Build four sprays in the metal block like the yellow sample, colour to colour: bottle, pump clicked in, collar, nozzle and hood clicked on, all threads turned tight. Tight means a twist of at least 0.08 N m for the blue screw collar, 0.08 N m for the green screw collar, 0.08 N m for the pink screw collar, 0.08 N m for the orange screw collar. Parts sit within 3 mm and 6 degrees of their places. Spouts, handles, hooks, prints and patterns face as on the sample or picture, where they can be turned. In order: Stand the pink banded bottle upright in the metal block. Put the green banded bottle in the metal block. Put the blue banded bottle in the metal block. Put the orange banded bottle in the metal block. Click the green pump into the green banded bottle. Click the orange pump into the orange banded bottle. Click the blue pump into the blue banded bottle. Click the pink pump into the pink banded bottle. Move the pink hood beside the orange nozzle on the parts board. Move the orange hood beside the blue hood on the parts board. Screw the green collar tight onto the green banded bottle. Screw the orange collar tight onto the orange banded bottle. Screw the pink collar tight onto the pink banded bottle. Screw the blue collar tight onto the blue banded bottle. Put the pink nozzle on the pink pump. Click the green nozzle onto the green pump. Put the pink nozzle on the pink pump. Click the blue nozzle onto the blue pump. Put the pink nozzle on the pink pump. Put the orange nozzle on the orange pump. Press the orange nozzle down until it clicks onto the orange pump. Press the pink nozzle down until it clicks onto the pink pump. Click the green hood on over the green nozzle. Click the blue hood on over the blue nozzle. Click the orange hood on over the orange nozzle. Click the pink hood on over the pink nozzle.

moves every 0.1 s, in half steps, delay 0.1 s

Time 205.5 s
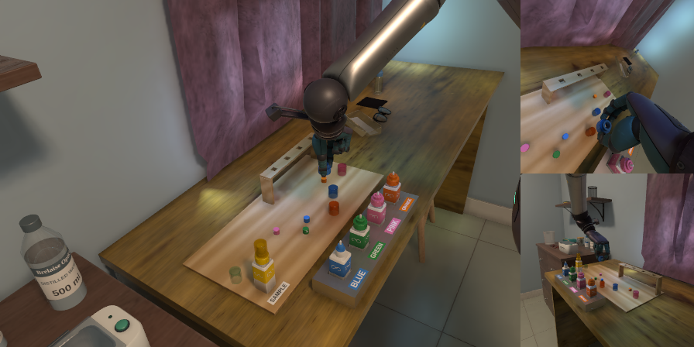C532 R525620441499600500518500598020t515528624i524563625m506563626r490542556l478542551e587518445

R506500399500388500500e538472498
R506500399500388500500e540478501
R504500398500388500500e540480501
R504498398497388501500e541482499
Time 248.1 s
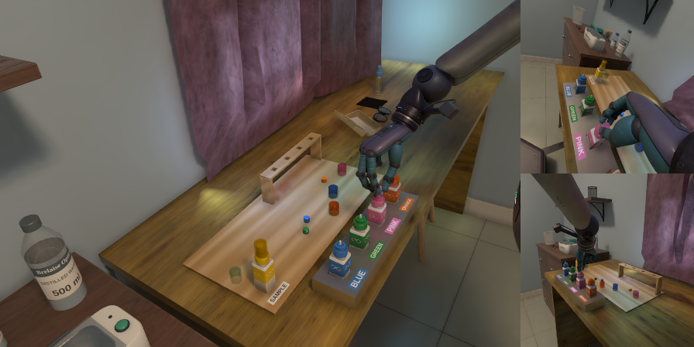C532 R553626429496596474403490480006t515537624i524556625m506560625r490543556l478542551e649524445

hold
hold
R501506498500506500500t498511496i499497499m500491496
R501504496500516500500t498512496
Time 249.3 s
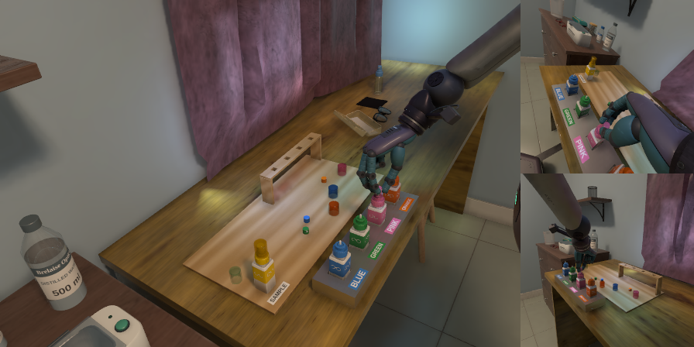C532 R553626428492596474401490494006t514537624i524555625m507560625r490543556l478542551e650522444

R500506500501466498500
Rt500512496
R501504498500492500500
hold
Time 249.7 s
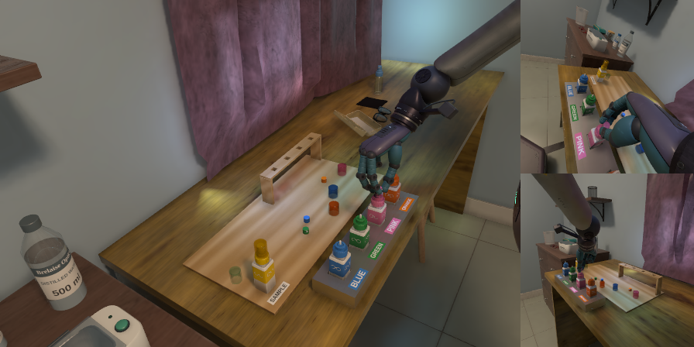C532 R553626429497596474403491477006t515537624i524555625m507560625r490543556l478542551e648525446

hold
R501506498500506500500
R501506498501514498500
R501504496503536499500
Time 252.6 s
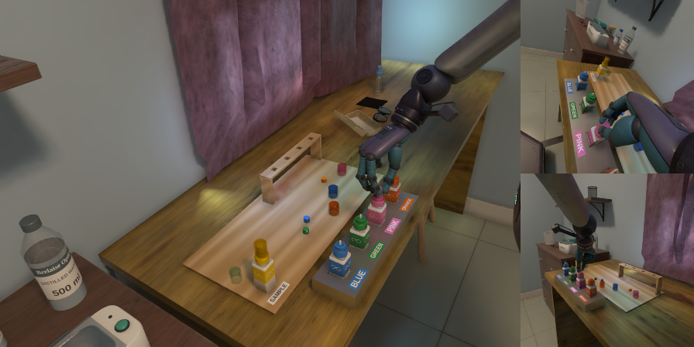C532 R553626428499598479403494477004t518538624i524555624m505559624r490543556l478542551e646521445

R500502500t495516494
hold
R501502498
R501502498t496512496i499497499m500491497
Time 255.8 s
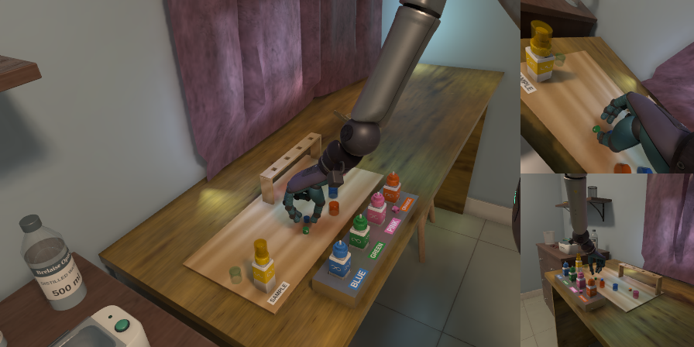C532 R512644430501600500406501535022t515528625i524565625m506565625r490541566l478539559e578514439

R500528500502528501500
R502536501502520501500
R502536501
R503528499
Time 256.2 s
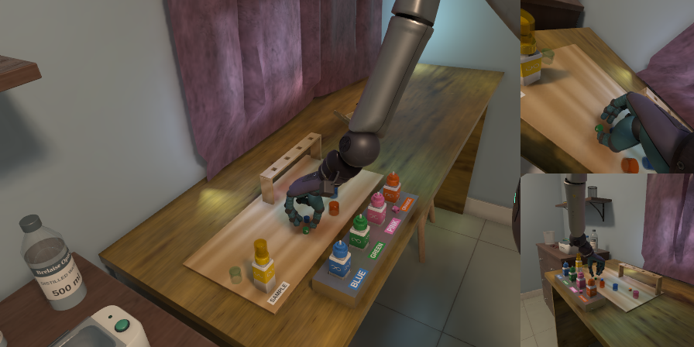C532 R512648431500600500413500549022t515528625i524565625m506565625r490541566l478539559e573518438

R503518499t500506500i500495500m500496501
R501508498499502502500
Rt500506500i500495500m500495500
R500500500t500506500i500495500m500494500
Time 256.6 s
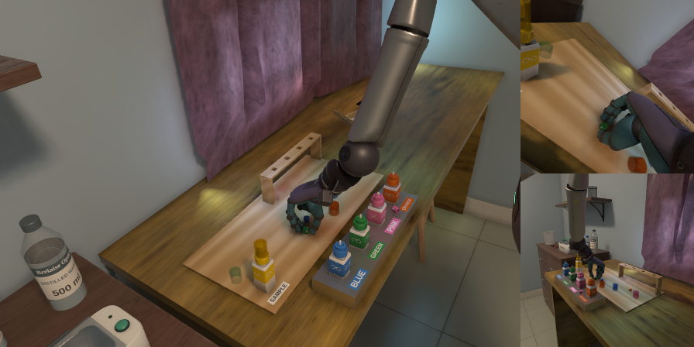C532 R512652430500600500414500550015t515532625i524562625m506562626r490541566l478539559e572522440

Rt500506500i500495500m500494500
Rt499501500i500495500m500499500
Rt500504498i499498499m500498498
Rt500509497i499497499m500496498r500500498l500500499
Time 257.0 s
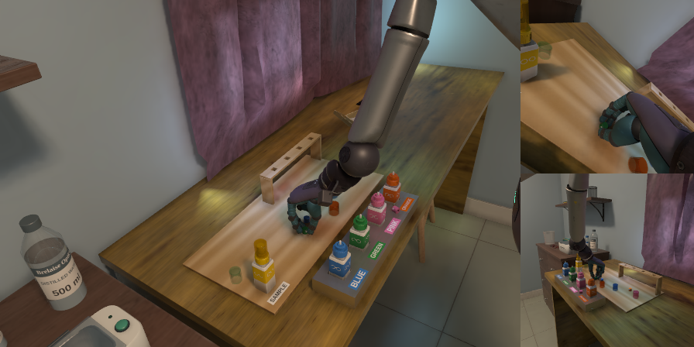C532 R512652431500600500414499551009t515535626i524558626m506559626r490541566l478539559e572522440

Rt501512496i499497498m500495497r500500497l501500497
Rt501508498i499498499m500496499
Rr500500497
R503494499i499497499r500500497l500500498
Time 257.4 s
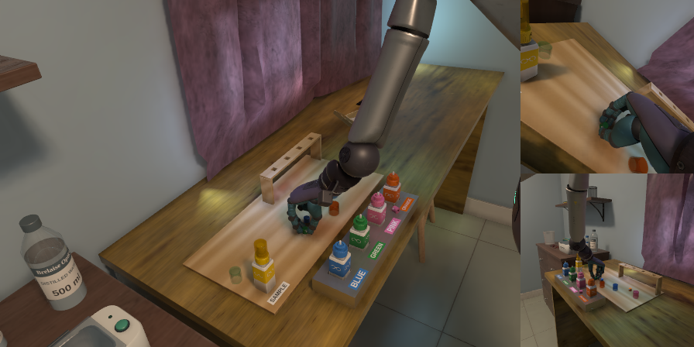C532 R512652431500600500414500551007t515536625i524558625m507559625r490541564l479539557e572522440

R503488499l500500498
R509470495500496500500t500508498m499495498r500500497l500501498
R520442487500488500500l500501498
R544410470500472500500r499501498e562414486
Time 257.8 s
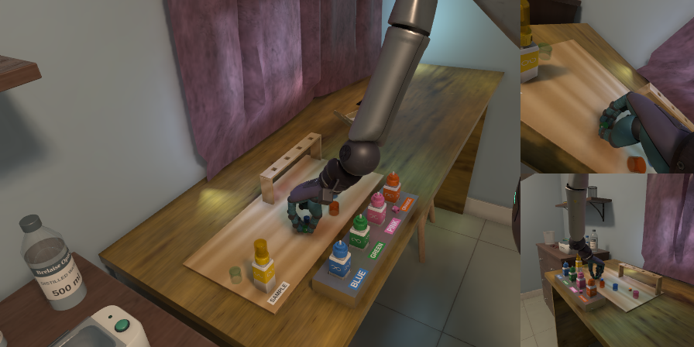C532 R512651430500600500414500551008t516536625i524558625m507559626r491540561l479539555e572520439

R574386450500454500500r499501498l500501499e601392484
R599378429500438500500t500509497i500496499l500501499e633390484
R613386420500428500500t500510497r500501498l500501499e654402481
R607414424500432500500l500501499e643434488
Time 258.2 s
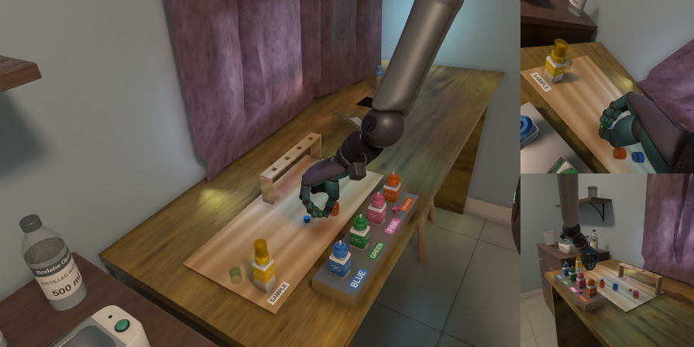C532 R522633423499600501405499530007t515536625i524558625m506559626r490541558l478541553e587504437

R586454440499446497500m500494497r500501498l500501499e610472500
R557486460498464499500i499496498e569498510
R529500477498480499500e534508511
hold
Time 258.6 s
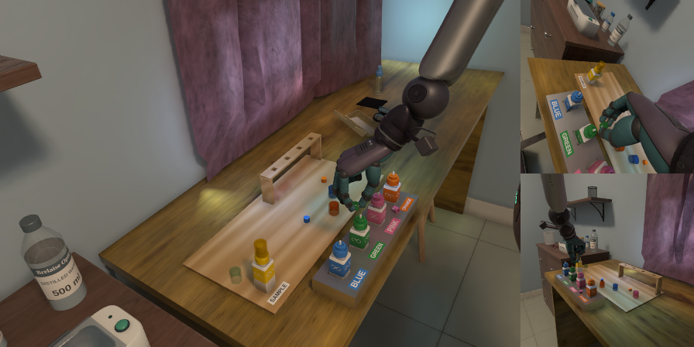C532 R538623412500600501400500497007t515536625i524558625m506558626r490542557l478542552e607496435

hold
hold
R502500501
hold
hold
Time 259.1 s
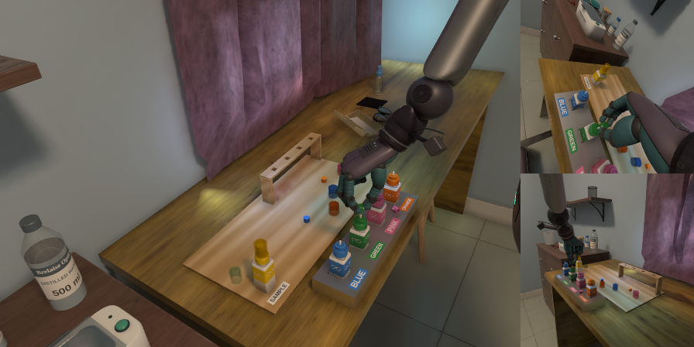C532 R539623411500600500400500493007t515536625i524557625m506558625r490542556l478542551e608497436

R503500499500494500500t501512496i498495499r500501500
R503500497500488500500t502519493i498492498m500491496l501499500
R503504497500484500500t502523490i498489496m499488494
R505510498500482500500
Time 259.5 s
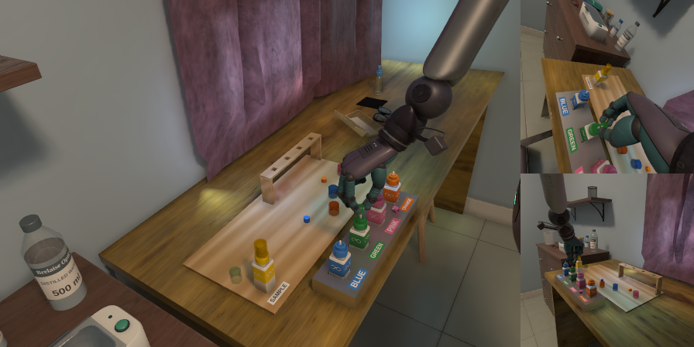C532 R539623411500600500401500489006t516537624i524558625m506558625r490543557l478542551e609497437

R503516499t502522491
R503518499i497490496m500487494r500500499l500501500
R501518498
R503518499
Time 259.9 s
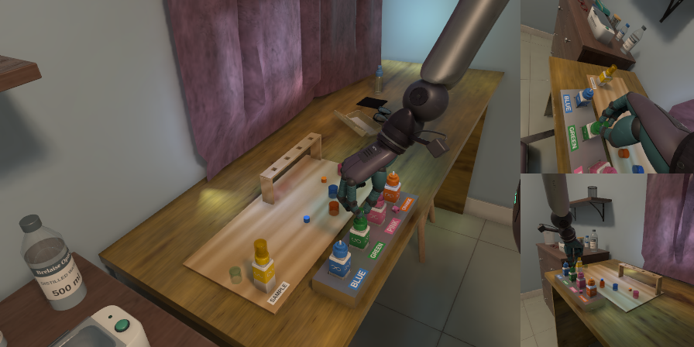C532 R539626411500600500402500482004t516539624i524556625m505558625r490543556l478542551e610501440

R503518499
R503518499
hold
hold
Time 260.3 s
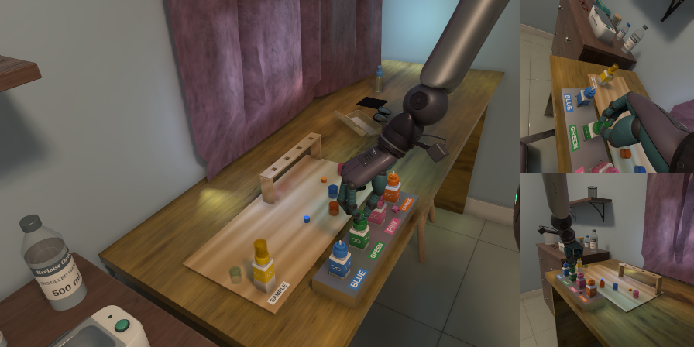C532 R539627411500600500402500482004t516538624i524556625m505558625r490543556l478542551e609502441

R502506501
R502502501
R502498501
R502494501
R503494499
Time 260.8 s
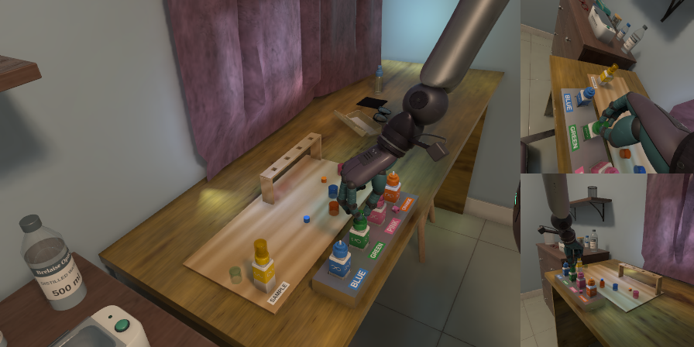C532 R539627411500600500402500482004t516538624i524556625m505558625r490543556l478542551e610502441

hold
hold
hold
R501500498500492500500
R501502498500482500500t501520492i497489496
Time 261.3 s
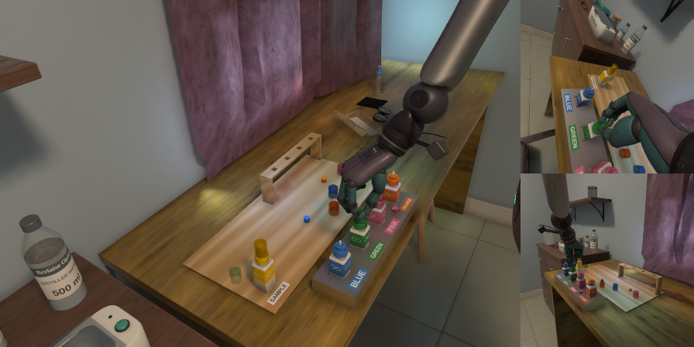C532 R539627411500600500402500482004t516538624i524556625m505558625r490543556l478542551e610501440

R502502501500476500500
R502502501500476500500
R502502501
Rt500516494i498492497m500490495
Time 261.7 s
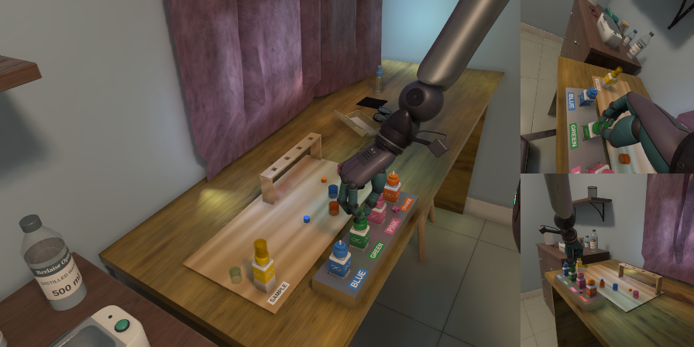C532 R539627411500600500404500471004t516538624i524556625m505558625r490543556l478542551e612504442

Rt500505498i499497499m500497499
R501500498500498500500t500499500i500501500m500501500
R501496498t500497500i500503500m500503500
R502488501t500496500i500505500m500505500
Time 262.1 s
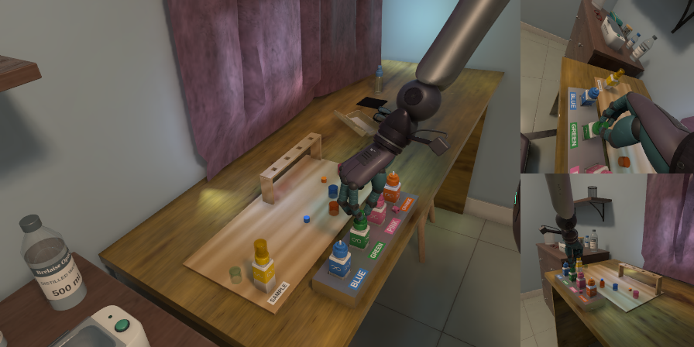C532 R539627411500600500405500468007t516536624i524557625m505559626r490543556l478542551e613505443

R502476501t500493500i500507500m500507500r500498504l501498503
R503468499t499494500m501505500r500499503l500499503
R501472498t499496500i500503500m501501500r500498507l501498505
R501482498l500499503
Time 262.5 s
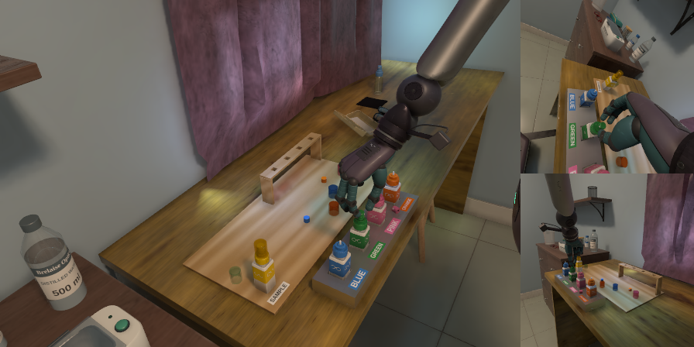C532 R539624411500600500406500467019t516530624i524564625m505566626r490541559l479541553e615502441

Rr500500504
Rr500500502l500500502
Rr500500502
hold
Rr500500502l500500502
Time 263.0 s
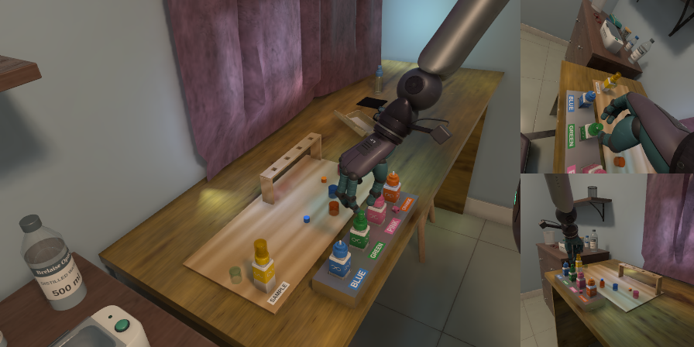C532 R539622411500600500406500467021t515529624i524564625m506564625r490541565l478540558e616501440

hold
Rt500499501i500502501m500499499
Rt500491502i499512503m499492494
Rt500476502i497527502m499481477
Rt500466499i495534498m500480461
Rt501468497i493529496m501488458l501499500
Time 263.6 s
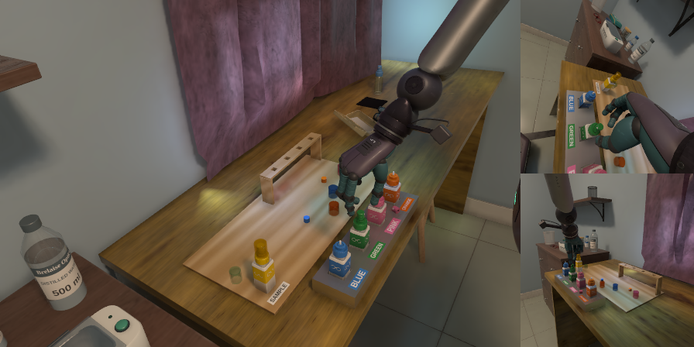C532 R539622411500600500406500467037t515515627i522583628m505550611r490541566l478540559e616501440

Ri494517496m501496475
Rt500490498m500499490
Rm500501495
hold
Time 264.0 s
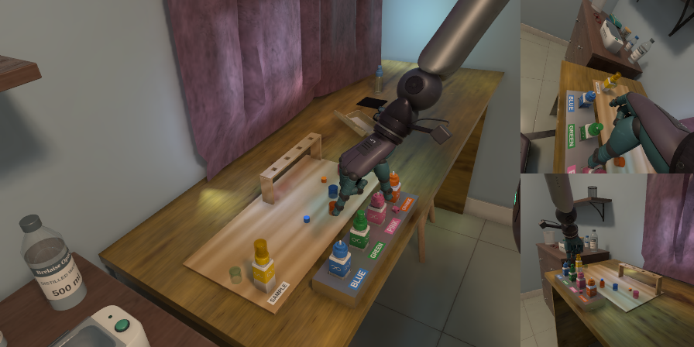C532 R539622411500600500406500467071t515488623i516606624m506542578r490541566l479539559e616501440

R503492499t500512502i500488502
R503480499t500514502
R509474504507498505500t500514501i499488501
R523478513516496508500i499489500
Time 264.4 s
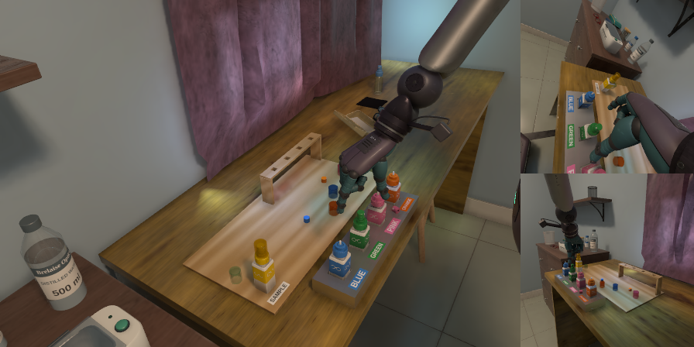C532 R539620411500600500405500467057t515498625i516595626m506544574r490541566l479539559e617500439

R547490534534490518500i500489500
R577498556553482530500t500503498i500489500
R597506571567476537500t500509500i500489500
R604514575571474543500t500511500i500489500e682574497
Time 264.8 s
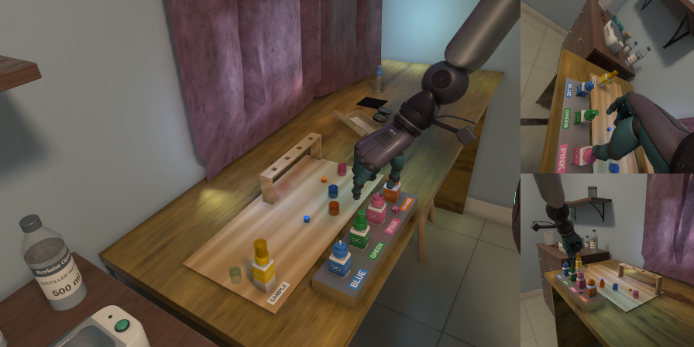C532 R548618419488597521408497460043t515505624i515582626m506544574r490541566l479539559e626497436

R597530571567476542500t500511500i500488500e704620495
R581562562556480537500t500509500i500488500e697666496
R561588546543484528500t500509500i500493500e658682492
R535598525526490517500t500510500i500495500
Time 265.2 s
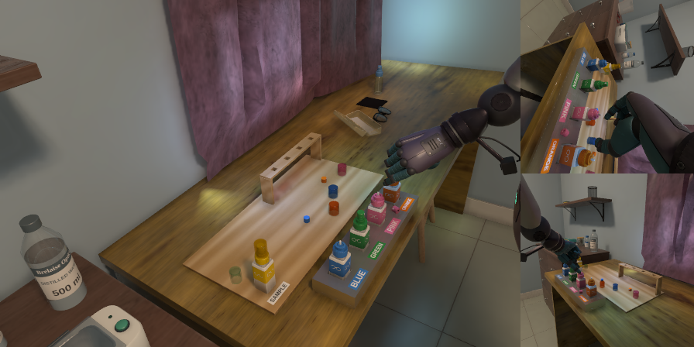C532 R563624432462577551416493446023t515518625i515568626m506544574r490541566l479539559e658515435

R516582508t500507500
R504552501t501505499i501492498r500500499
Rt500504500i500499500r500499500
Rt501508498i501493498m500500499r500500499l500500499
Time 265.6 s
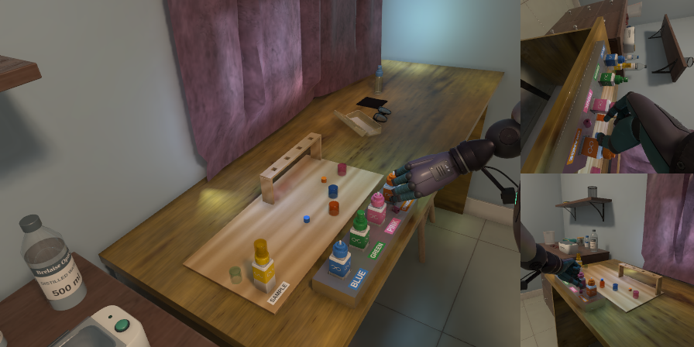C532 R565637434456570556418494443012t515526624i516562625m506544574r490541566l479539559e670537436

Rt499500500i499503500m500499500l500501500
Rt500501500m500500501r499500500l500500501
Rt499498501m500500501r500500501l500500501
Ri500502501
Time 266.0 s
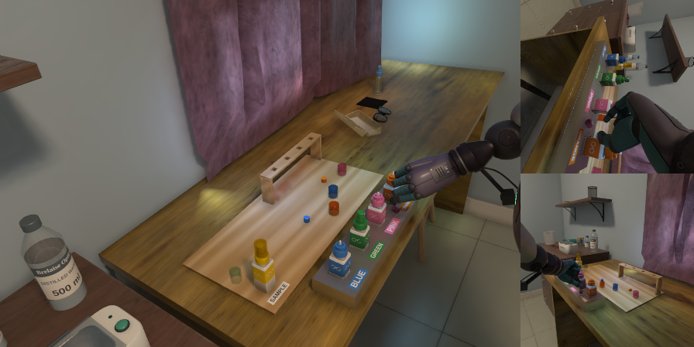C532 R566637434456571556418494443010t515529624i515563625m506543574r490540566l479539560e670537436

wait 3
R499500497
hold
hold
R498500499
hold
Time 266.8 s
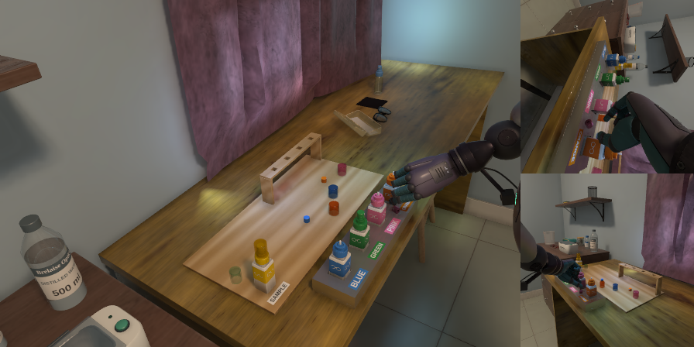C532 R565637434456571556418494443011t515528625i515564626m506544574r490540566l479539560e669537437

hold
R500502500
R501506498
R501518498502502501500
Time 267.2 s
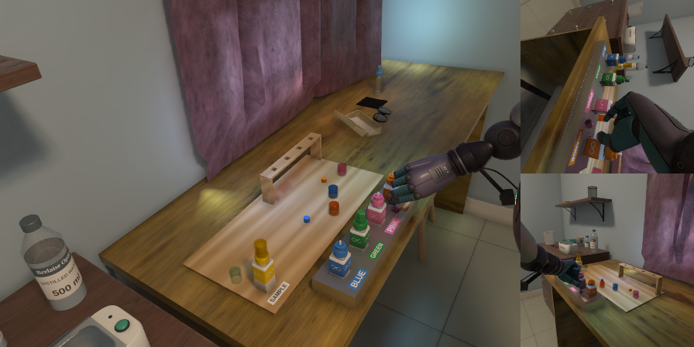C532 R565638434456571556418494443011t515528625i515564626m506544574r490540566l479539560e669537437

R501530498
R498538499
R498538499
R500530500e500530506
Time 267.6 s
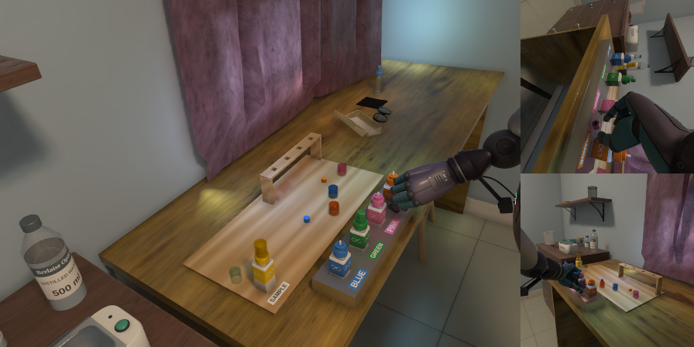C532 R565643434457570556417494444011t515528625i515564626m506544574r490540566l479539560e668541439

R501518498t500506500i500494500e502522501
R501510498e499510502
R501504498500502500500t500506500i500494500e497506501
Rt501505500i501495500e497502501
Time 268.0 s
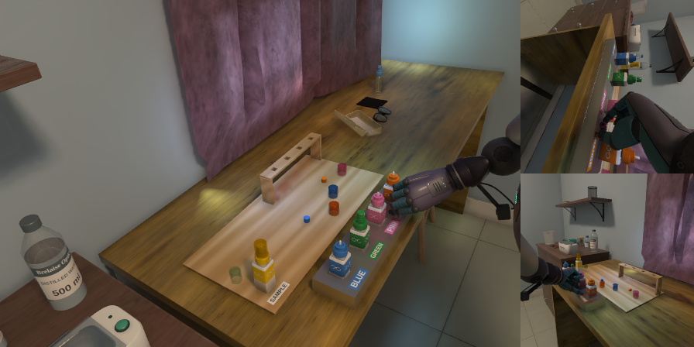C532 R565646434456570557417494444005t514532625i515560626m506544574r490540566l479539560e668546439

Rt502504499i501495499m500500499r500500499l500500499
Rt502505498i501494498m500500497r500500497l500500498
Rt502505498i501493497l501500497
Rt502507498i501492498m500500497r500500497
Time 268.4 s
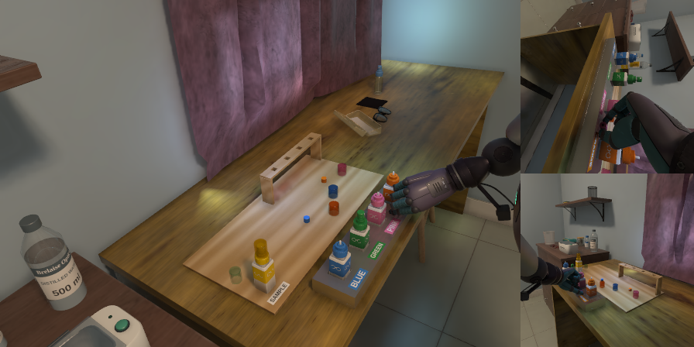C532 R565646434457570557417494445003t514533625i516559626m506544573r490540565l479539558e668546440

Rm500500497r500500497l501501498
Rm500500497l500501498
Ri501493498r500501498
R498494499
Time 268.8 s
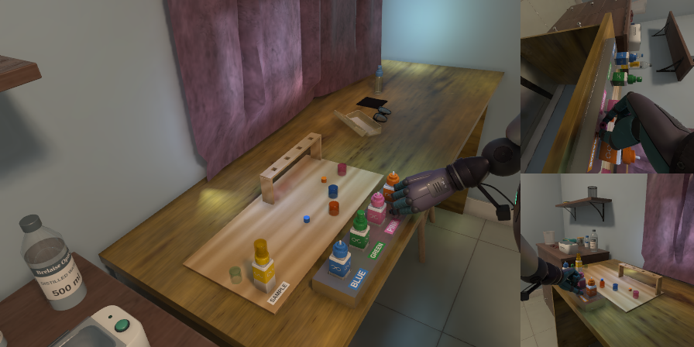C532 R565646434457570557417494445003t514533624i516558626m506544569r490540562l479540556e668546440

R498486499
R496458499
R494420498e497418486
R473386492500506500500e463380496
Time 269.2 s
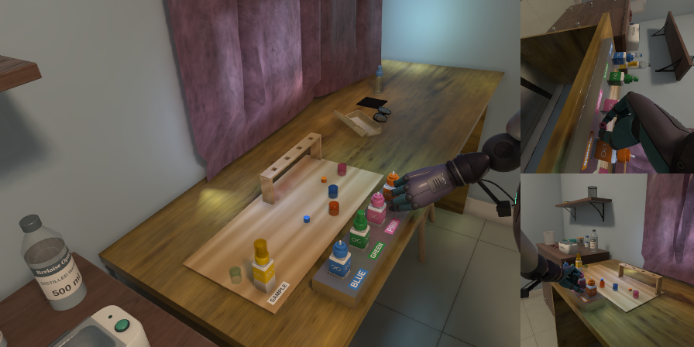C532 R565642434457570557417494445003t515533625i516558626m506544569r491541561l479540555e668543439

R441368485500516500500e402354515
R410378477500524500500e342360534
R387416475500528500500e300402550
R377454473501532498500e282454551
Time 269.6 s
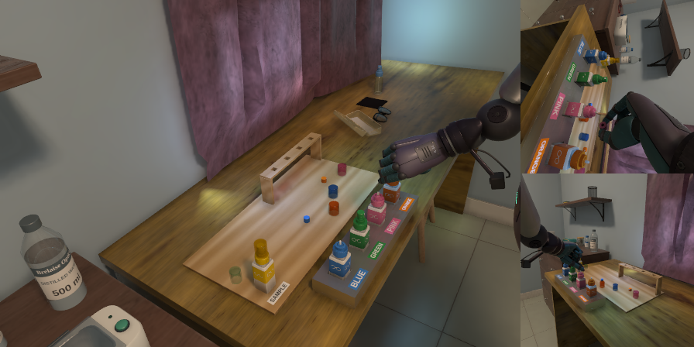C532 R555621432462571560412493453003t515533625i516558626m506544569r491541561l479540555e654521441

R369504472501536498500
R364554470503538499500t501509499i501492498m500500499r499500499l500500499
R356596467502540501500t501509498m500500498e262656546
R347628463500542500500e271690515
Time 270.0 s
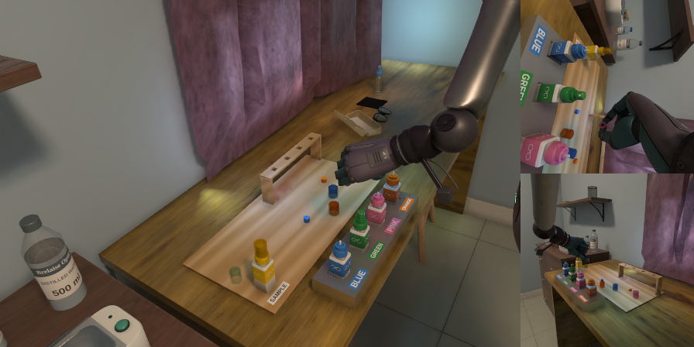C532 R532622428475570567404494471003t515533625i516558626m506544568r490541560l479540555e616520451

R351638463501542498500r500501499e293692478
R376622466501534498500m500500499l500501499e339658460
R411590475500526500500e394614458
R451552487
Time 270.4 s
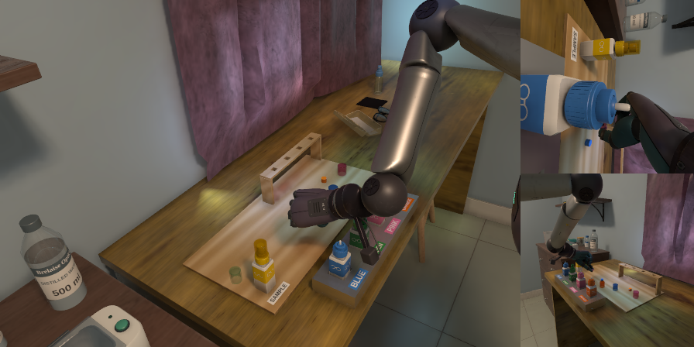C532 R508643423491570571400495493003t515534625i516559627m506544567r490542559l478541554e580549451

hold
R496508500500502500500t500507498
Ri501492497
Rm500500501l501499501
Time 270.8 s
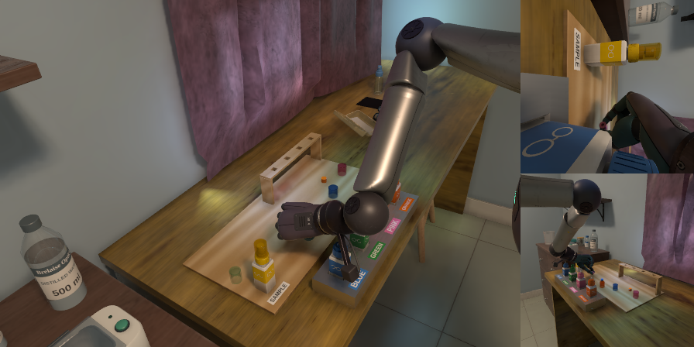C532 R504648422494570571400494498003t515533625i516558626m506544567r490542559l478541554e573557447

Ri501493498r500499501
hold
hold
hold
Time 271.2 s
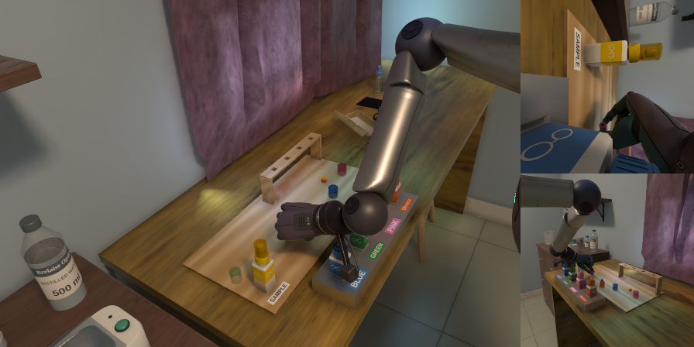C532 R504648422495570571400494498003t514533625i516559626m506544567r490541560l479540554e573557447

hold
R504498501
hold
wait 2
R500498500500504500500
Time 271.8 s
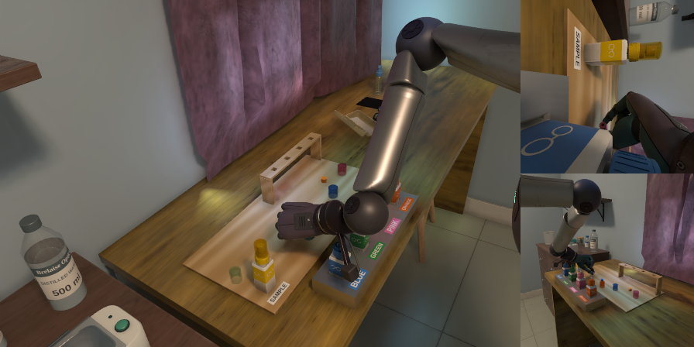C532 R504648422495570571400494498003t514533625i516558626m506544567r490541560l479540554e573557447

R497498503500512500500
R486498507499526502500
R478500513499540502500e469536479
R473500513499546502500e466542476
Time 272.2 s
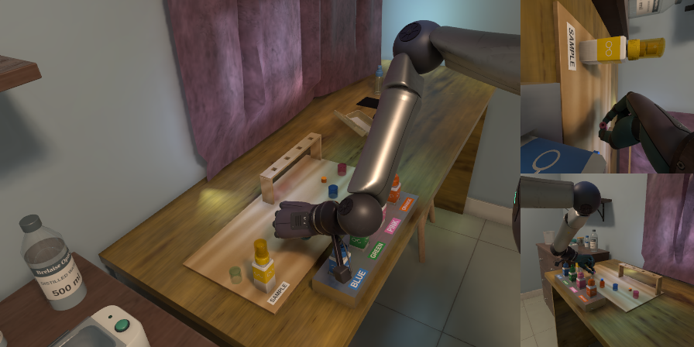C532 R503648423501571571400494507003t514533625i516558626m506544567r490541560l479540554e572558446

R478504513498546499500
R486510509498532499500
R494518504500518500500
R499520502
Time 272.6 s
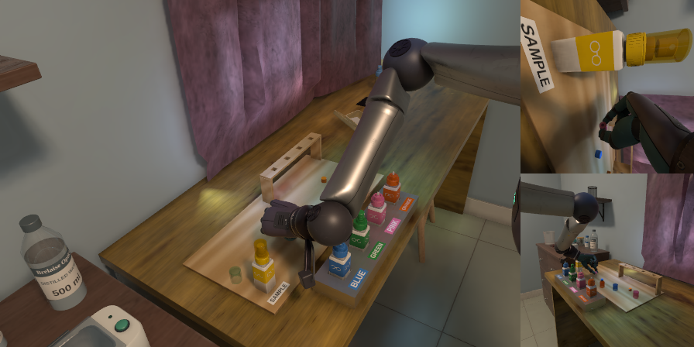C532 R500649425518571568405494531003t514533625i516558626m506544567r490541560l479540554e566565442

R500520500
R502514501
R502508501
hold
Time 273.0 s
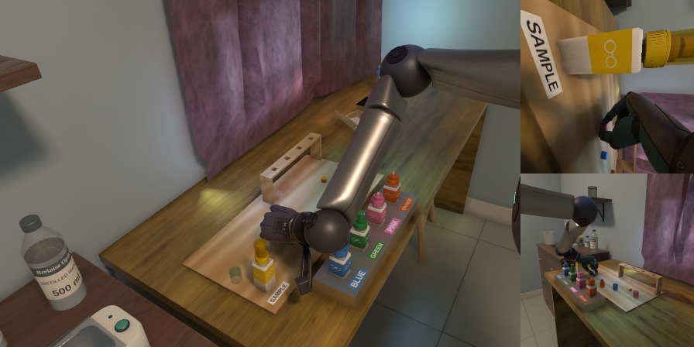C532 R500653425518571568405494532003t514533625i516558626m506544567r490541560l479540554e565567441

R502500501500502500500t501505499i501495498
Rt500502500i500498500
R503498499500500500500t500499500i500501500
Rt500497500i499503500
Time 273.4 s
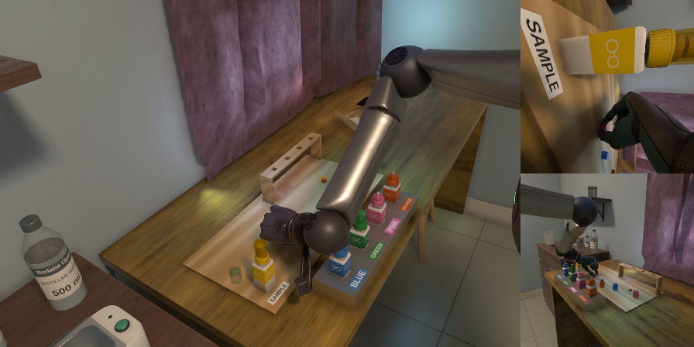C532 R500653425519571568406494533004t514533625i515559627m506544568r490541560l479540554e564568441

Rt500495499i499505499
Rt501491499i499510499m500500502r500500502l500500502
Rt501496499i500507499m500499504r500499503l500500503
Rt501498500i500504500m500499505r500498503
